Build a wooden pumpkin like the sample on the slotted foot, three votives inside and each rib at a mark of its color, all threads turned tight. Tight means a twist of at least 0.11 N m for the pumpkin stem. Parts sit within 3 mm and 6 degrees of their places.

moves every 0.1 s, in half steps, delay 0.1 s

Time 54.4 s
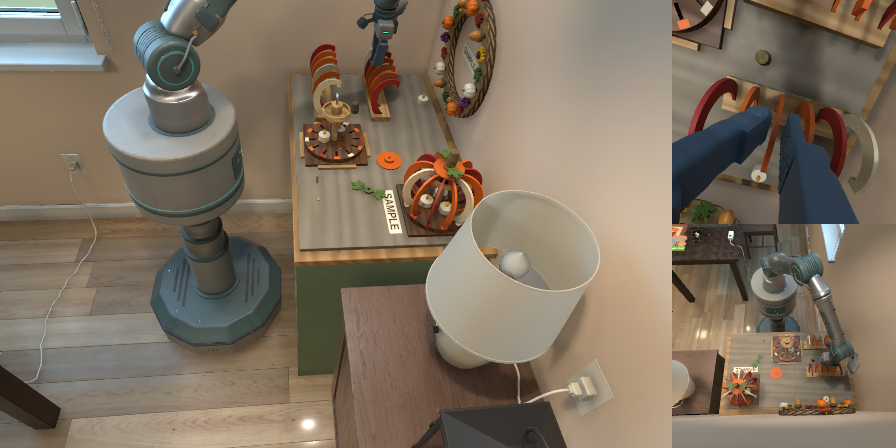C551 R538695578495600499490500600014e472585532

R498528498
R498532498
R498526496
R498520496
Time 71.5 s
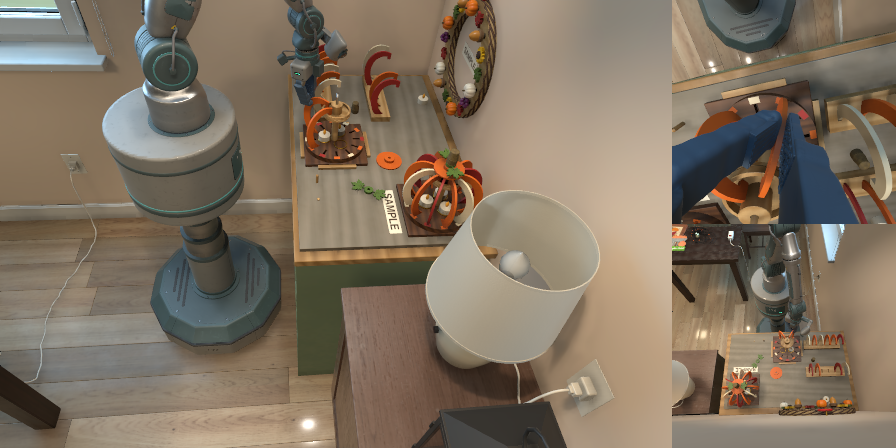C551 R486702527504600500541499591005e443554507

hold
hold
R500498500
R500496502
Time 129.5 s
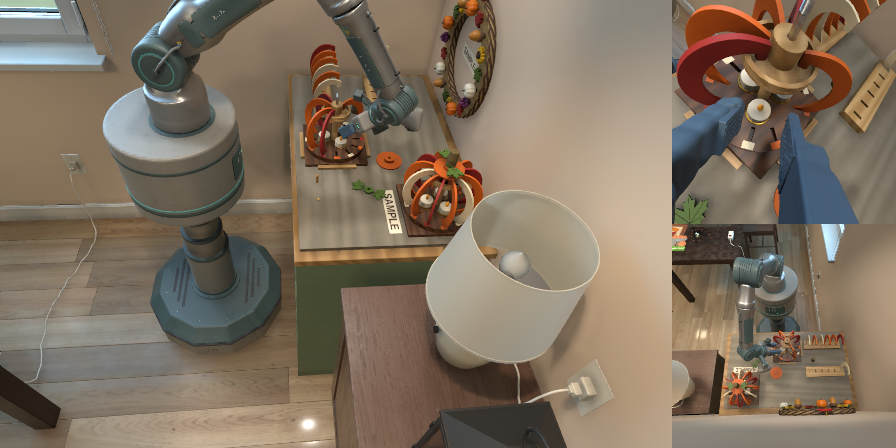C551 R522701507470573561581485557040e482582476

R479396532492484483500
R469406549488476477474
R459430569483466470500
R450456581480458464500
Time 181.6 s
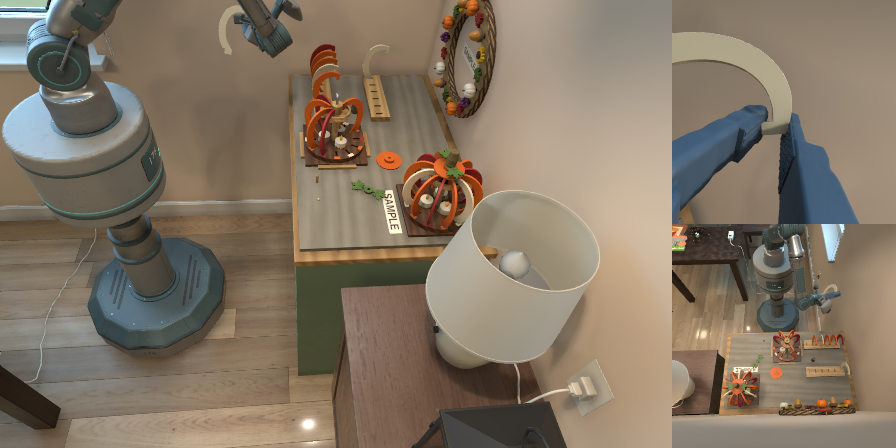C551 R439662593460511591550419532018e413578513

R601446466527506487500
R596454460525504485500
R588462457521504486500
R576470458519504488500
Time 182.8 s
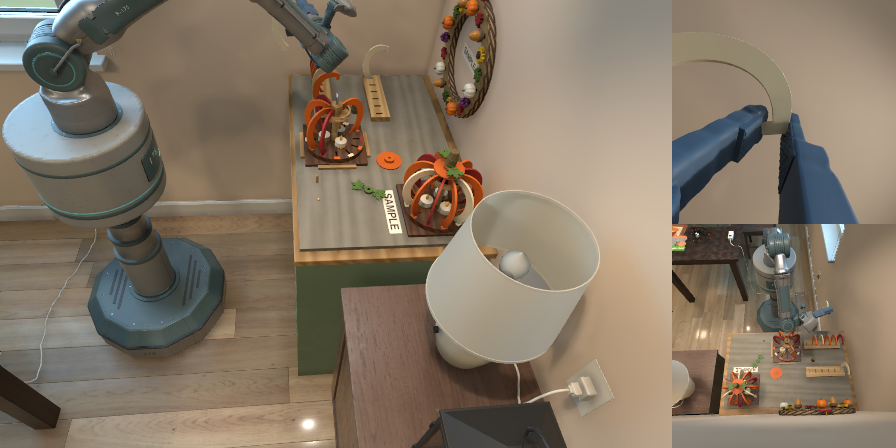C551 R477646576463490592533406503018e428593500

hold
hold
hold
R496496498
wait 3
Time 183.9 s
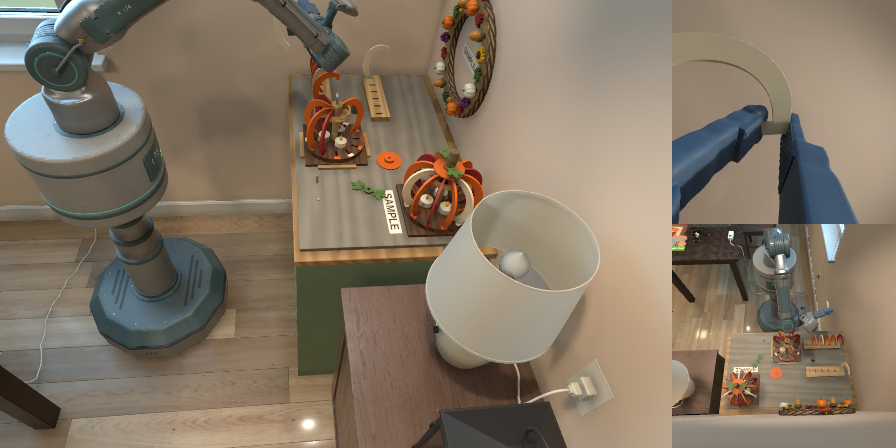C551 R479646576464490593533406503018e430593500

B543500500
B551500499
B556500499
R496496498 B559500500
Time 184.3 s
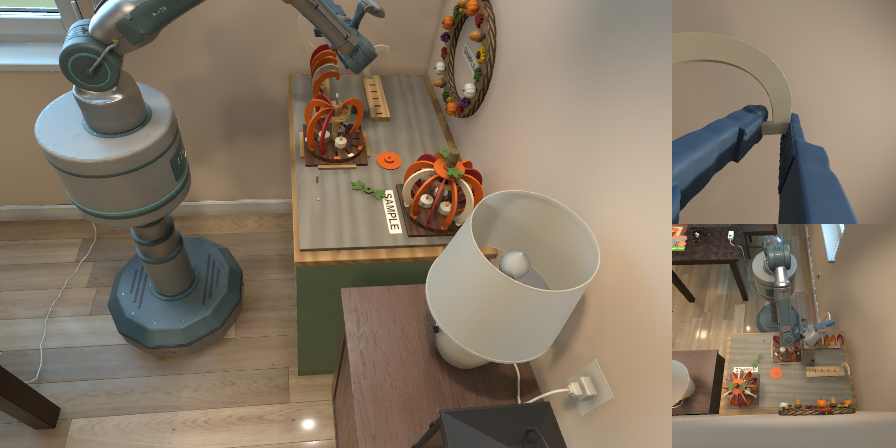C551 R499646577464490593534406503018e448594502

B559500500
B556500499
B551500499
B544500500
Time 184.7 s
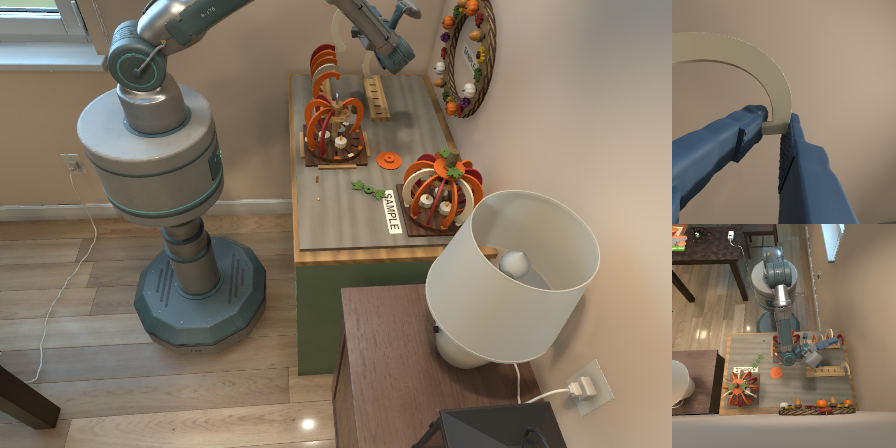C551 R524646579464490593534406503018e472593504

B535500500
B524500500
B513500500
R494496499502502500500
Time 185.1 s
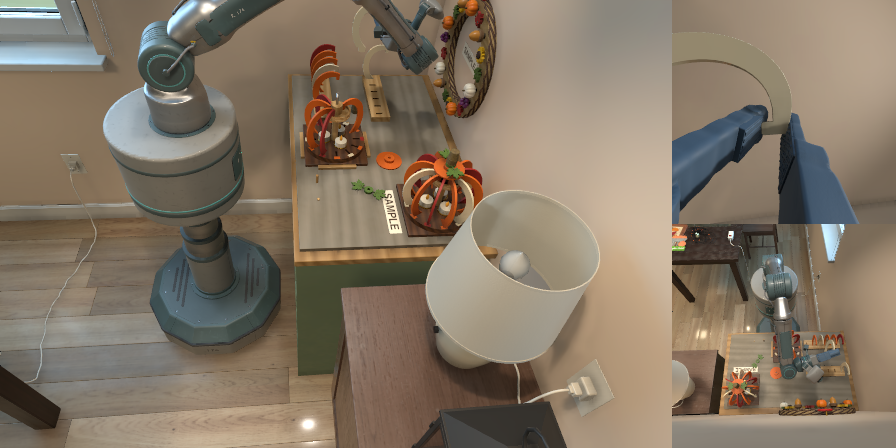C551 R537646580463490593534406503018e487593505

R496496498
hold
hold
hold
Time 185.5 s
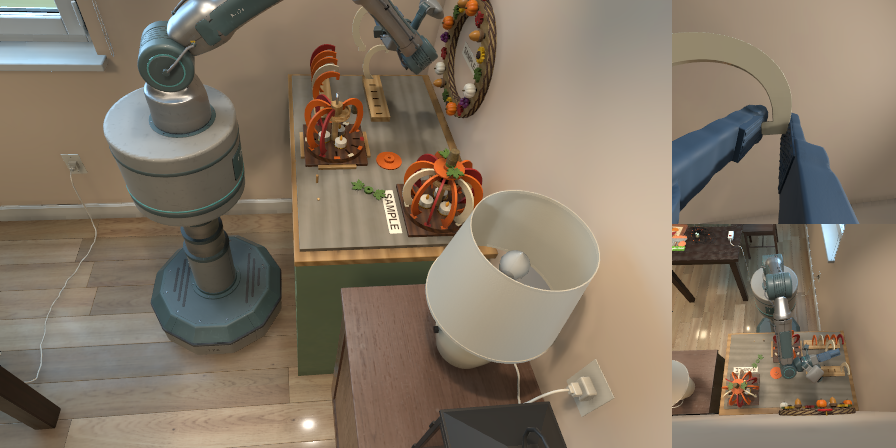C551 R537646580464489593534406502018e489593505

hold
hold
R498502498
R498508500
R498516500502498500500
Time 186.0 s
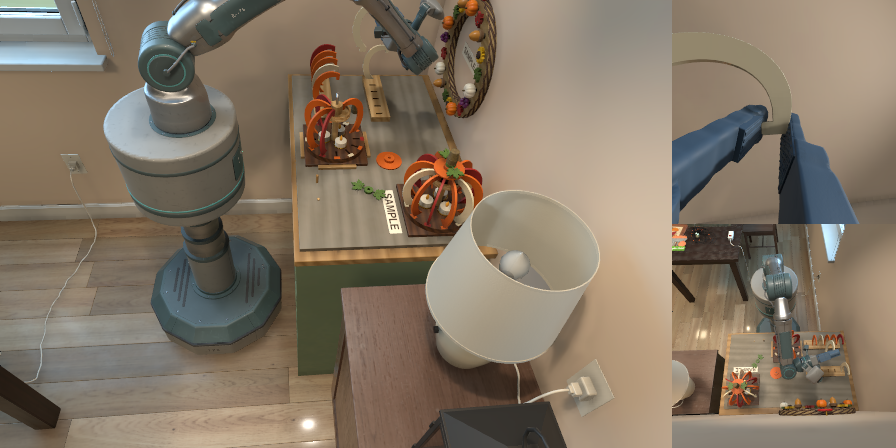C551 R537647580464489593534406502018e489593505

R498524500
R500536502502498500500
R500546502502498500500
R500556502502496500500
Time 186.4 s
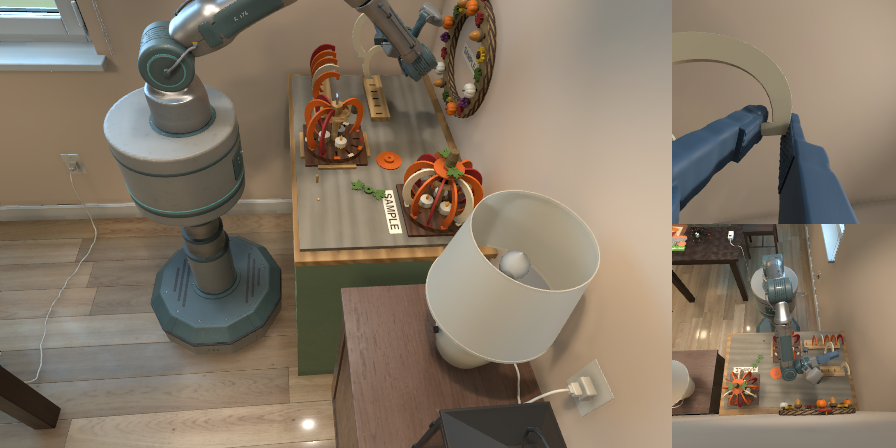C551 R538652581463488592534406501018e491598506

R500564502504496500500
R500568502504496500500
R500568502504496500500
R500568500504496500500
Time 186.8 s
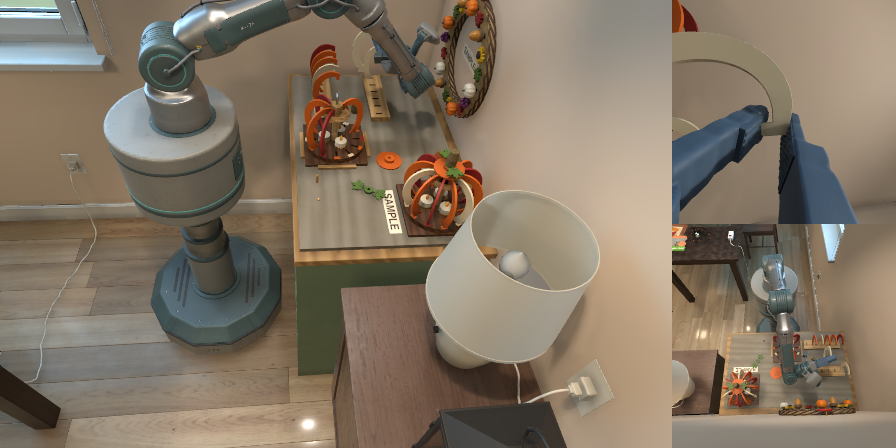C551 R538666582460486591533406500017e497610508

R498566500504496500500
R500558500
R504550500
R508538497
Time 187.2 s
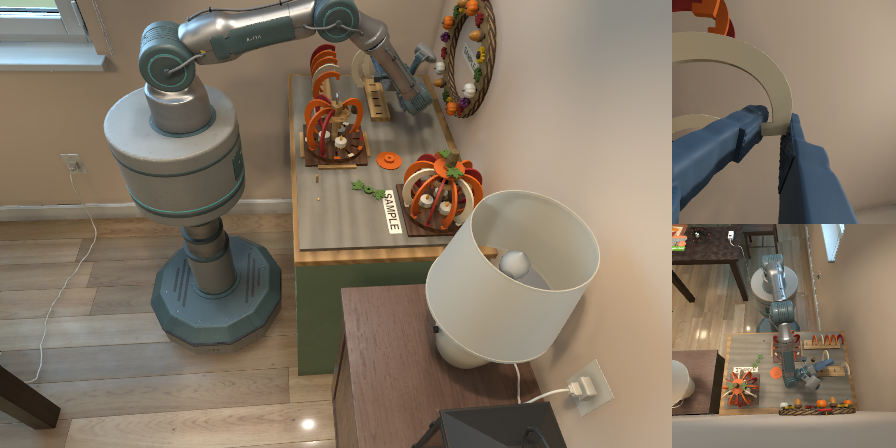C551 R539681582457483589533406498017e501625509

R512526499
R512514499
R508504499
hold
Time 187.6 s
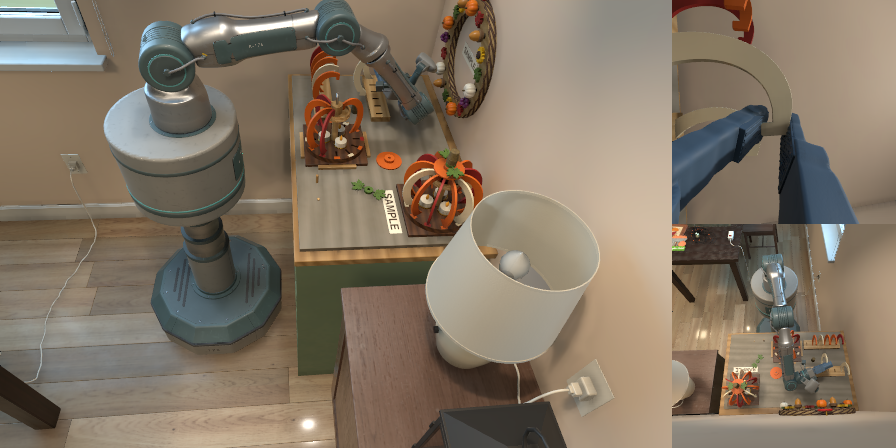C551 R542688582457484589533406498017e502633509

hold
hold
R498498498
hold
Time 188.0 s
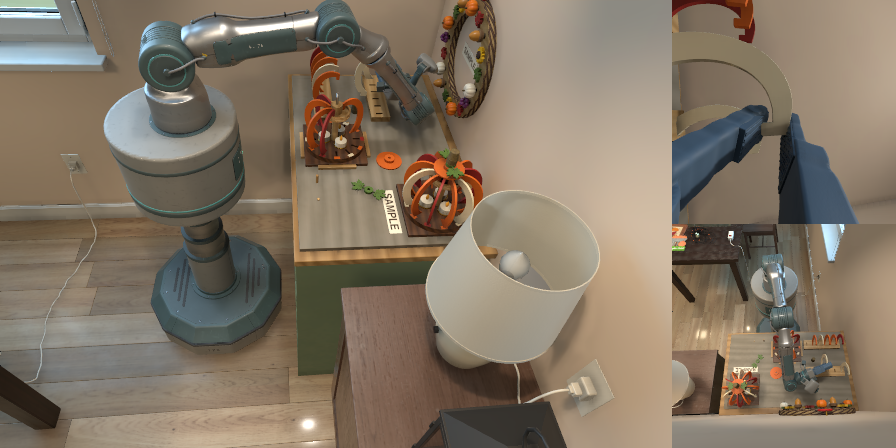C551 R542688582458484589533406498017e502633509

R500498498
hold
hold
hold
R500496500
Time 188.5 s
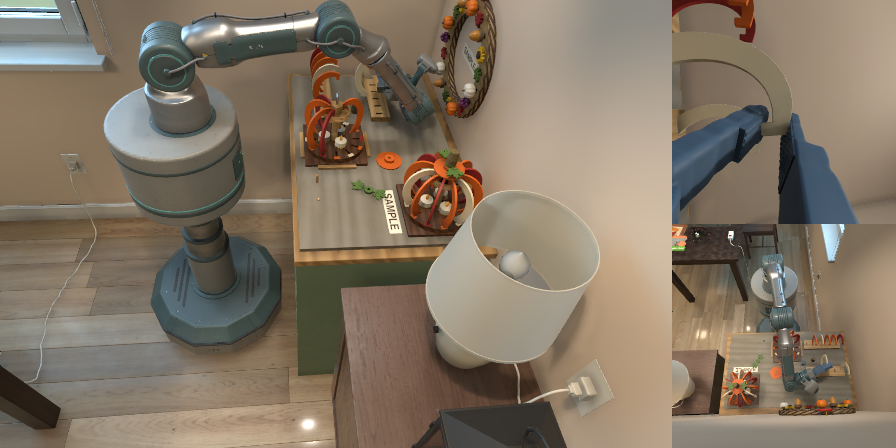C551 R542688582458484589533406498017e502633509

R504498500500498498500
R506498499
R506498499
R506498499
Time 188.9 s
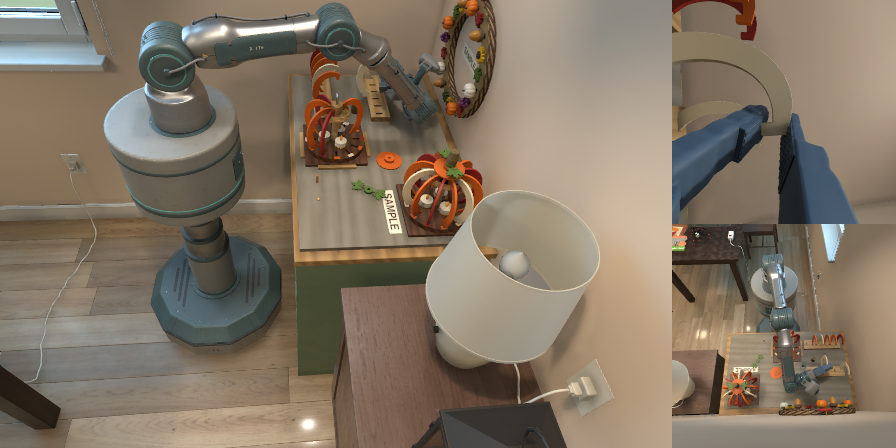C551 R544688583457484589532405499017e502635509

R506498499502500500500
R508498499
R508498499
R508498499
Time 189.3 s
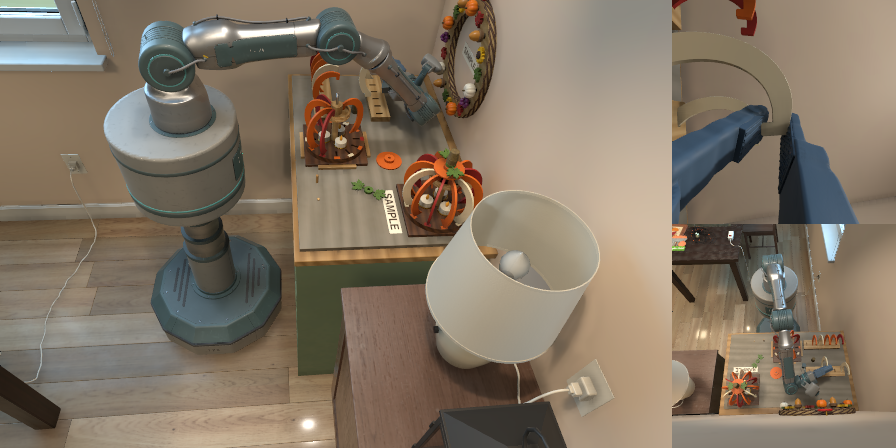C551 R546688583456484588532405498017e503638509

R506498499
R506498499
R508498501
R508498501
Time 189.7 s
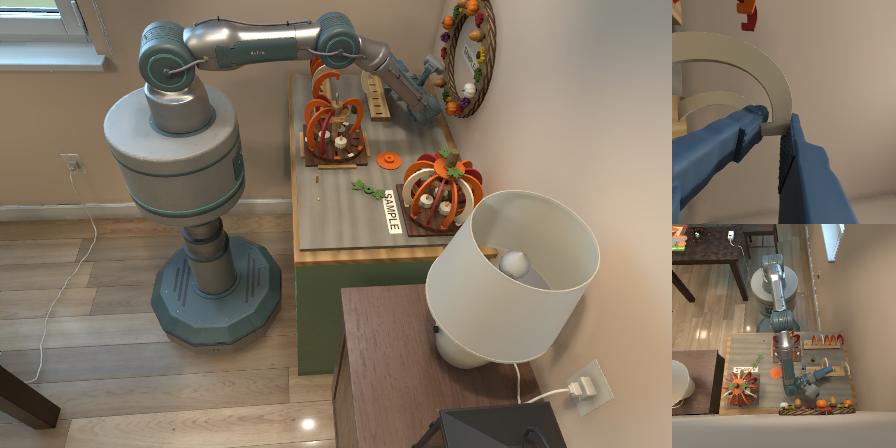C551 R548689583456484589532405498017e503641509

R506498499502500498500
R506498499
R506498499
R506498499
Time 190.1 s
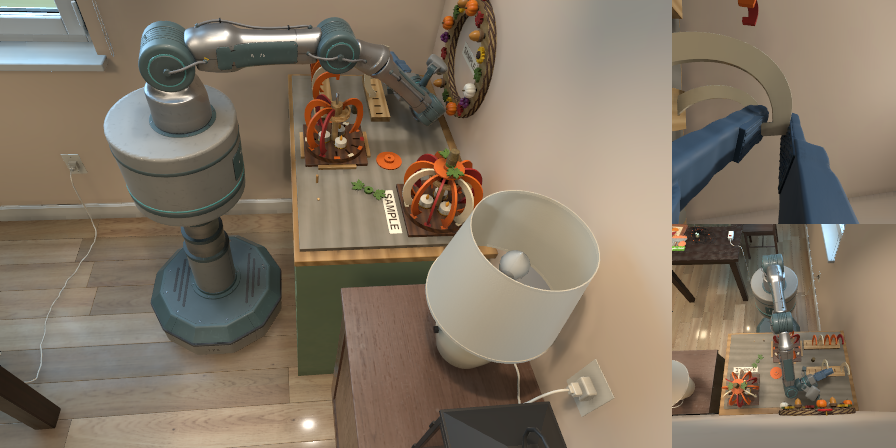C551 R550689583456483588531405498017e503644509

R508498499
R508498499500498500500
R506498499
R504498500502500500500
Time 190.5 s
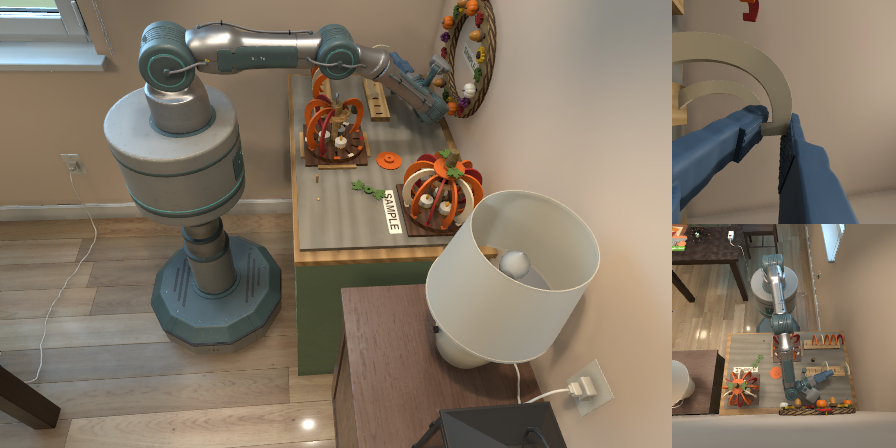C551 R552689584455484588531405498017e503648509

hold
hold
R496496498
hold
hold
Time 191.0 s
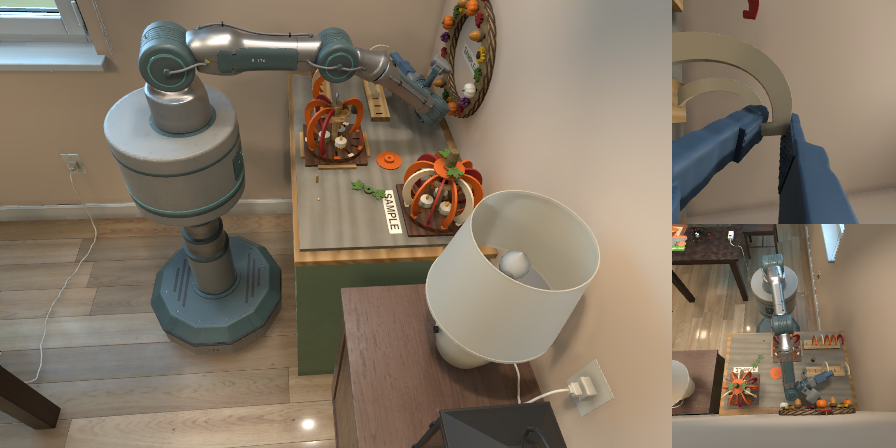C551 R553689584455483588531405497017e503650509

R496496498
hold
R496494498
hold
R496496498
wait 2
R496498496
R496500496498502500500
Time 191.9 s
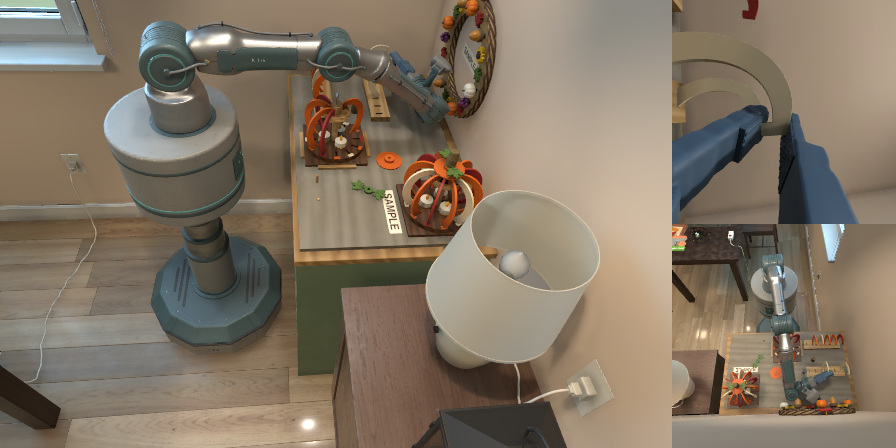C551 R553689584455483588531405497017e503650509

R498502496
R498504496
R496506498
R496506498
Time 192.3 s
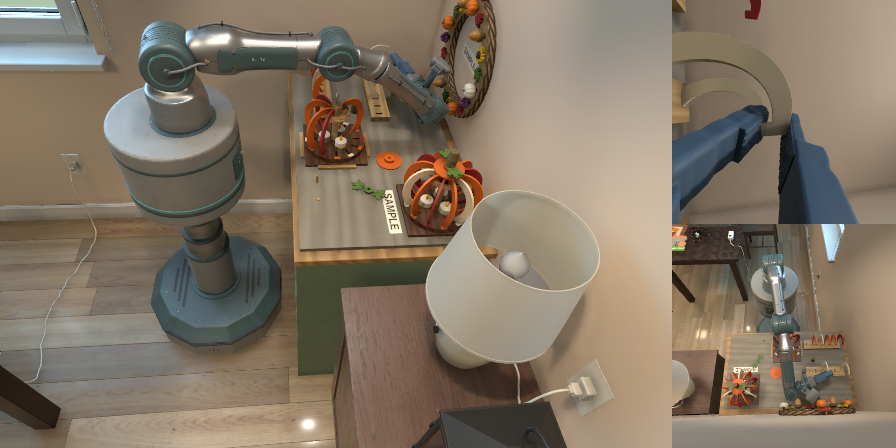C551 R553691583456484588531405498017e503650509

R496506498
R498508498
R496496498
hold
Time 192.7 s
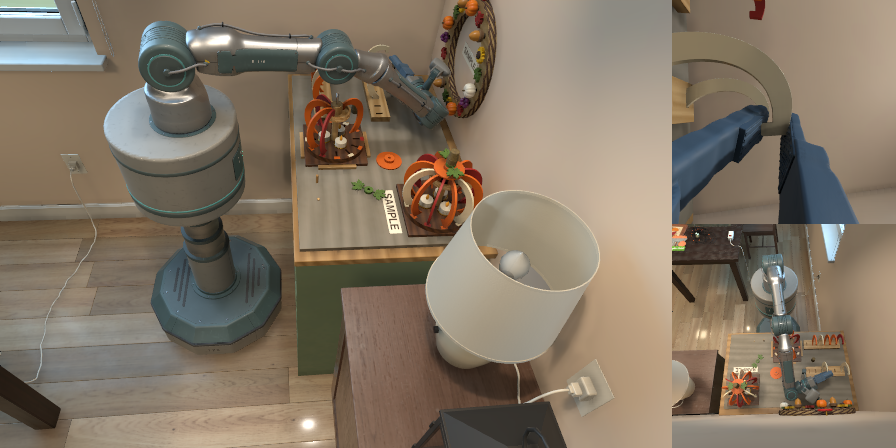C551 R553693583456484588531405498017e503652509

R496488498
hold
hold
hold
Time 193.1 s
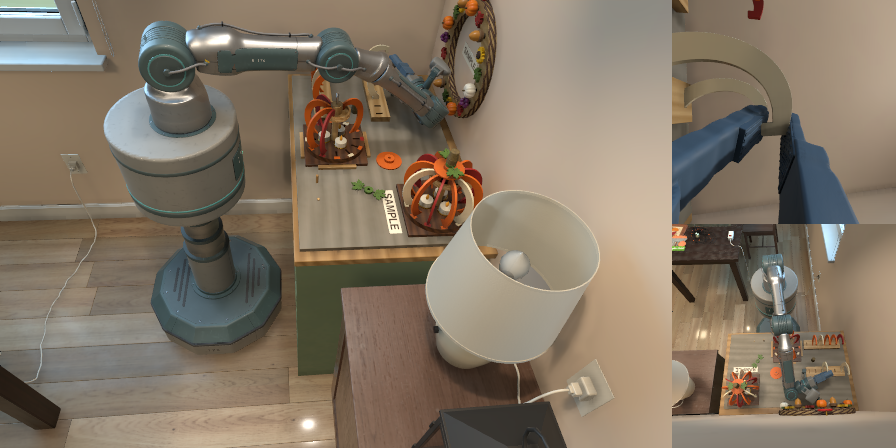C551 R553691584456484588531405498017e503651509

hold
R498494500
hold
hold
hold
